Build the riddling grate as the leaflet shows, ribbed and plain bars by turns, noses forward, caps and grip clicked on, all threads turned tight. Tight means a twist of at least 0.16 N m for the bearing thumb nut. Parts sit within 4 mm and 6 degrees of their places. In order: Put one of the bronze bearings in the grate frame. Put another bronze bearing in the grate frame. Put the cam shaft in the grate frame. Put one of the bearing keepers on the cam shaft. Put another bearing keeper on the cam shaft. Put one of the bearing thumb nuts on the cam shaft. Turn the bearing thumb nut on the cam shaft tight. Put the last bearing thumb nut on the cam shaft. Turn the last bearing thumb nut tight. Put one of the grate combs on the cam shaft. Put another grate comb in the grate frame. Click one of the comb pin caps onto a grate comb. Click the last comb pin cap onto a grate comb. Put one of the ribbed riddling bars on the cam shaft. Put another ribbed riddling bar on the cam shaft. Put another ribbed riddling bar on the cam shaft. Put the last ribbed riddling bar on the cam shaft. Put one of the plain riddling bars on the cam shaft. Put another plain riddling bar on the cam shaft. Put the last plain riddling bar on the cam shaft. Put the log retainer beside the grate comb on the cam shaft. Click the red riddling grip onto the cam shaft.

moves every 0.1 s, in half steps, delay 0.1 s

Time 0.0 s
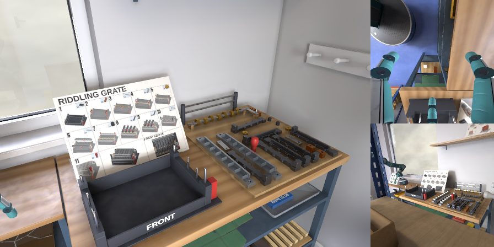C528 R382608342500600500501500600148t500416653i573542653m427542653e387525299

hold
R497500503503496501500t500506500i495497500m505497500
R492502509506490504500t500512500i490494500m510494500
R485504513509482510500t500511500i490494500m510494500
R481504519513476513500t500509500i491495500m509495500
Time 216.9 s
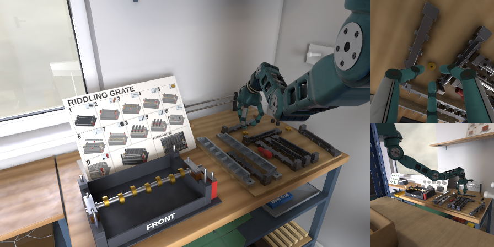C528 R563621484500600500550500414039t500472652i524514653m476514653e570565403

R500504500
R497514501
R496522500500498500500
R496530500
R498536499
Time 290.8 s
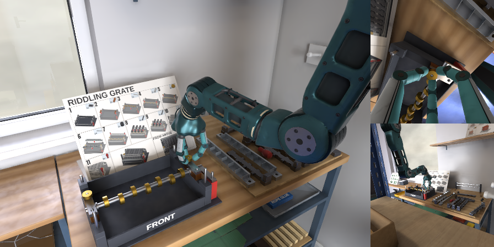C528 R501611410500600500546500411020t500482653i516509653m484509653e555554346

R498500499500610500500i487493493m514492492
R498498499500612500500t500512495i485492492m516491491
R499498502500614500500t500513494i484491491m517490490
R499498502500614500500t500514493i483490490m518489489
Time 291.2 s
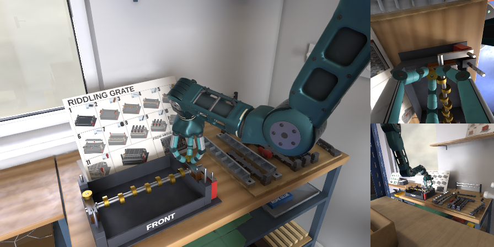C528 R501611410500600500474500403019t500483652i515509652m484509652e547552350

R497498501500614500500t500513494m518489490
R497498501498612499500t500506497i492495496m509495496
R499498502498612499500t500499500i500500501m500500501
R499498502499558497500t500499500i501501500m499501500
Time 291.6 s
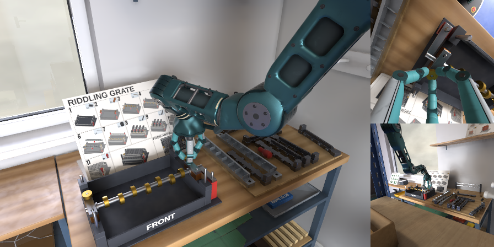C528 R501611410499600501412500452019t500483652i515509652m484509652e536546359

R499498502498472499500t500498500i501501500m499501500
R500500500498410499500t500498500i501500499m498501499
R501500498500388500500t500498499i501501499m497502499
R501500498500386500500t500498500m498501500
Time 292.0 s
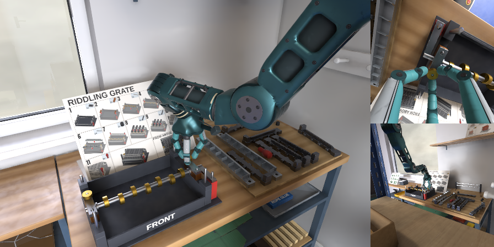C528 R501611410500600500414500450024t500480652i518510653m483510652e536546359

R503500499500386500500t500499500m498501500
R502500501500388500500t500499500i502501500
R500502500500388500500t500499501i501500501
R500502500499390502500t500504501i497498501m504498501
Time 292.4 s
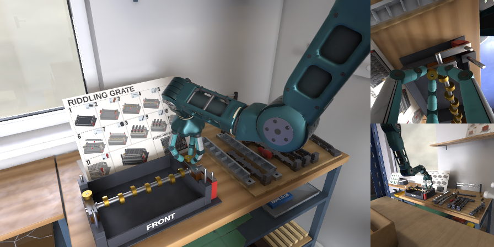C528 R501611410501600500478500403027t500478652i519511652m481511652e547552350

R503500499501394503500m504498500
R502498501501416503500t500505500i495497500m504498500
R500500500t500502499i498499499
R500502500500508500500t500507497i493496496m508495496
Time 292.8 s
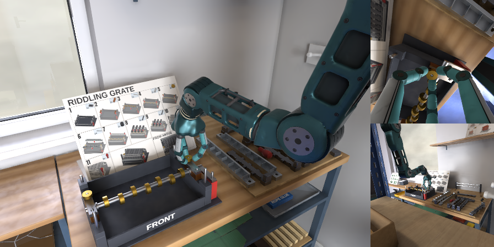C528 R501611410500600500548500412022t500481653i516509653m483510653e555554347

R501502498500558500500t500512494i486492491m516491491
R501500498500590500500t500511495i487492493m514492492
R501500498500606500500t500511494m514492492
R500500500500612500500t500513494i485492492m516491491
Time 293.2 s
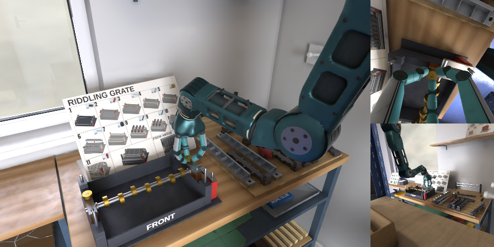C528 R501611410500600500520500402019t500482652i515508652m484509652e552554347

R498498499500614500500t500514493i484491491m518490490
R498498499500614500500t500514493i483490490m519489489
R498498499500614500500
R498498499498614499500t500509496i489494494m511493494
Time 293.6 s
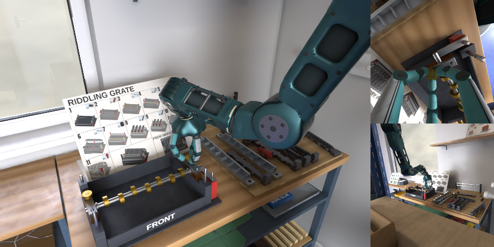C528 R501611410499600500443500418018t500483652i515508652m484509652e543550353

R497498501498614499500t500501499i498499499m502499499
R499498502499598497500t500499500i501500500m499500500
R499498502499556497500t500499500i501501500m499501500
R499498502498520499500t500498500i501501500m498501500
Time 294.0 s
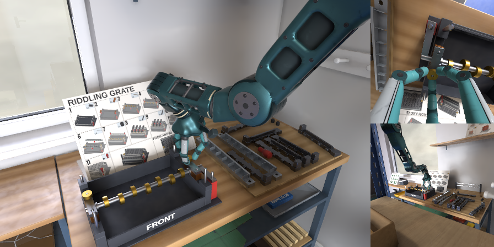C528 R501611410500600501402500481021t500481652i516509652m483510652e533543363

Rt500497500i501501500m498501500
hold
R501500498498482499500i501500499
R500500500500440500500
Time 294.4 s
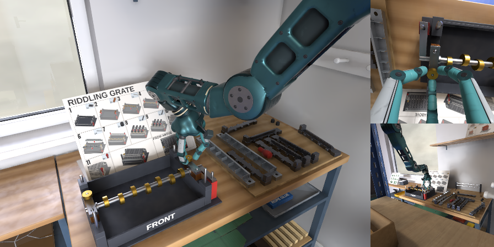C528 R501611410500600501401500489026t500478652i518510652m482511652e532542365

R501500498500406500500
R501500498500390500500i501501500
R501500498500388500500m499500500
R503500499500388500500t500499500i501501501
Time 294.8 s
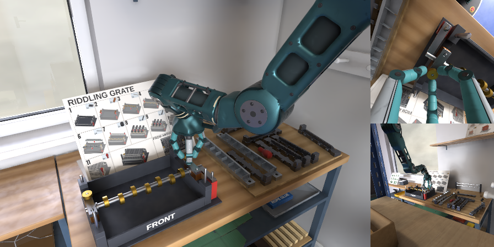C528 R501611410500600500422500437027t500478652i519511651m481511652e538547357

R503500499500388500500
R500502500500386500500
R500500500501388503500t500504500i497498500m503498500
R500500500501394503500i496498500m504498500
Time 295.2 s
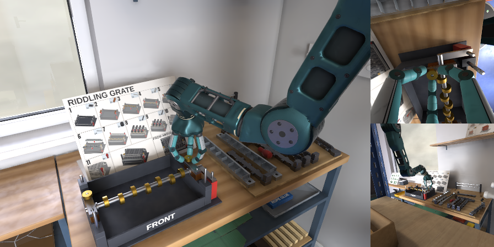C528 R501611410501600499492499400029t500477652i520511652m481511652e549553349

R502500501501406503500t500504500i496498500
R502500501502446501500t500504500i496498500m504498500
R502500501500492500500t500501500i499499500m502499500
R501502498498544499500t500506497i492495496m510494495
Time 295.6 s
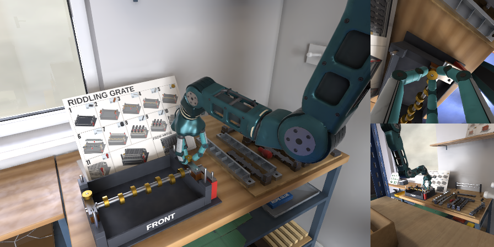C528 R501611410500600501552501414022t500481652i517510653m483510653e555554346

R501502498497582501500t500511494i485492491m516491490
R500502500500604500500t500513493i484491490m518490489
R500500500500612500500t500514493i483491490m518489489
R499498502501614498500
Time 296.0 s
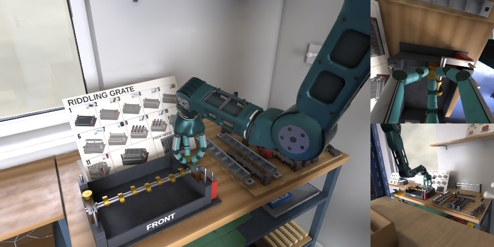C528 R501611410500600499506499400019t500482652i514508651m485509652e551553348

R499498502501614498500
R499498502500614500500
R501498503500612500500t500510495i488493493m513492492
R501498503500612500500t500504499i496498498m505497498
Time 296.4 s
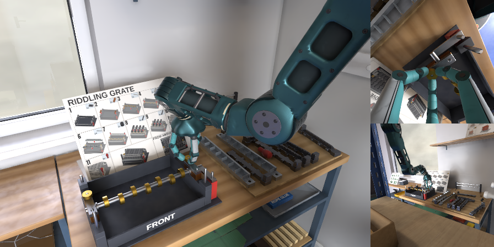C528 R501611410500600500432500427018t500482652i514508651m485509652e540549355

R502498501500598500500t500499500i501500500m499500500
R502498501498524499500t500498500
R500500500498440499500t500498500i501501500m499501500
R501500498498396499500t500498500m498501500
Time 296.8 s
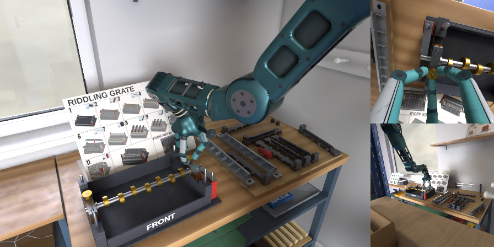C528 R501611410500600501403500475022t500481652i517510652m483510652e533544363

R501500498500386500500t500498500i500500499m498501500
R500500500499388502500t500499500
R500500500500386500500i501501500
R500500500502388501500t500499500i502501500m499501500
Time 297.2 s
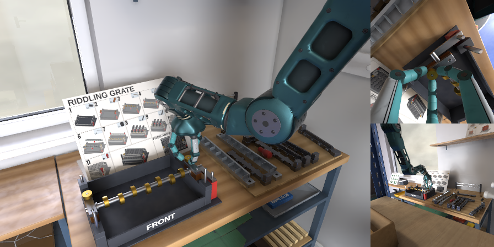C528 R501611410500600499448500415025t500479652i517510651m482511652e542550354

R500500500501388503500t500501500i499500501m502499500
R501500498499392502500t500504501i497499501m504498501
R502500501501398503500t500504501
R499500502501432503500t500504500i496498500m504498500
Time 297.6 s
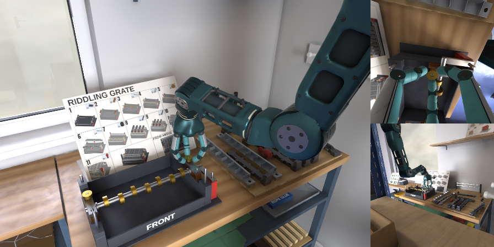C528 R501611410501600499525499403024t500480652i518510652m482510652e552554347

R499500502501476503500i497498499m504498498
R500500500499530502500t500507496i490494494m512493493
R501502498500574500500t500513494i483490490m518489489
R498500499500600500500t500514493i482490489m520489488
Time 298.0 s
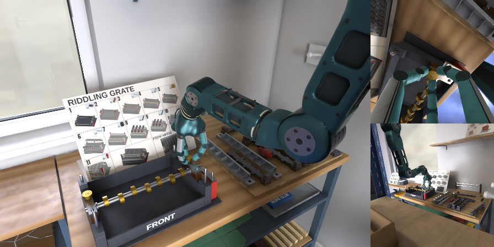C528 R501611410500600500545500411020t500482653i516509652m484509653e555554346

R498498499500610500500t500514493
R499498502500612500500
R499498502500614500500
R497498501500614500500
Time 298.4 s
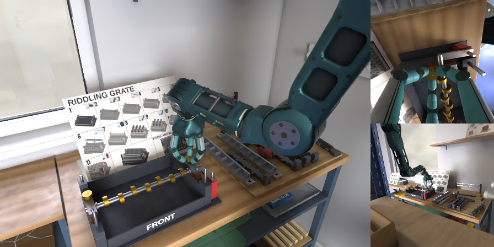C528 R501611410500600500472500404018t500483652i515509652m484509652e547552350

R499498502500614500500t500512494i485491491m517490490
R499498502498612499500t500505497i493496496m508495496
R499498502498612499500t500499500i500500501m499500500
R499498502498550499500i501500500
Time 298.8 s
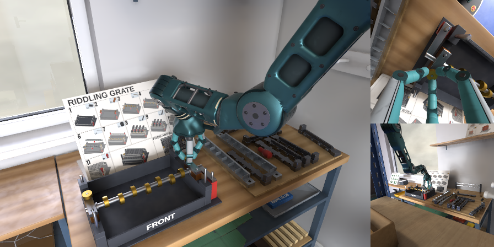C528 R501611410499600501411500454019t500483652i515509652m484509652e536546359

R501498503498462499500t500499500i501501500m498501500
R500500500498404499500t500498500i501500499m498501500
R501500498500388500500t500498500i501501499m497502500
R501500498500388500500t500498500
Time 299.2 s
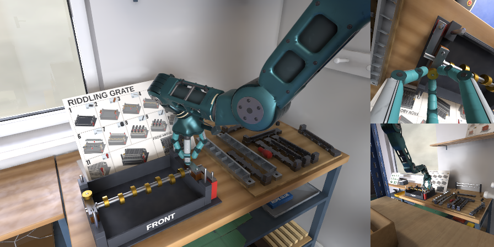C528 R501611410500600500415500447024t500480652i518510652m483510652e537546359

R501500498500388500500
R501500498500386500500t500499500
R503502499500388500500t500501500i500500501m501499500
R503502499500390500500t500504500i497498501m504498500
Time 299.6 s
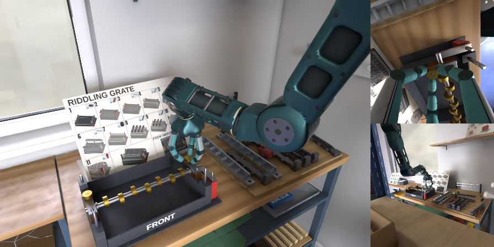C528 R501611410501600500480500402027t500478652i519511652m481511652e547552350

R502500501501394503500
R499500502501422503500t500504500i496497500m504498500
R500500500501462503500t500501499i498499499m501499499
R500500500500514500500t500506497i492495495m509495495
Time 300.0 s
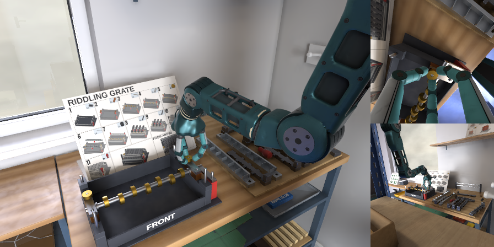C528 R501611410500600500549500413022t500481653i516509653m483510653e555554347

R501502498498562499500t500511494i485491491m516491491
R501500498500592500500t500511495i486492492m515492492
R501498498500608500500
R500498500500614500500t500511495i486492492m515491492
